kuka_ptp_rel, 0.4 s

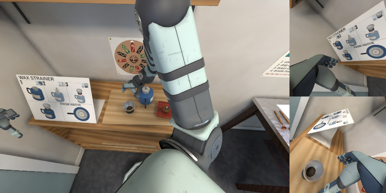R joints 149 0 -30 131 -38 11 -35, 446 -262 177, 2 0 -100, 96 29 2, 81, tips 13 -13 102, 18 89 104, 3 90 105, -11 90 101. L joints 136 36 64 107 68 -1 -21, 532 175 298, 0 0 -100, -100 0 0, 81, tips 13 10 103, 18 -89 104, 3 -89 105, -11 -90 102. Torso joints 794. Base. Head -44 52. Camera 108 -51 660, 44 -42 -79, -69 -72 0

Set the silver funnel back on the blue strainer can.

R: PTP_REL {A1 -10.67, A2 -1.67, A3 6.73, A4 -1.17, A5 3.32, A6 11.10, A7 4.54}
R: SET_thumb({thumb_x 2.1, thumb_y 1.3, thumb_z 1.2})
R: SET_index({index_x 0.0, index_y 0.1, index_z -1.4})
R: SET_middle({middle_x 0.0, middle_y 0.5, middle_z -1.0})
L: PTP_REL {A1 0.04, A2 0.08, A3 0.01, A4 0.11, A5 0.02, A6 0.01, A7 0.02}
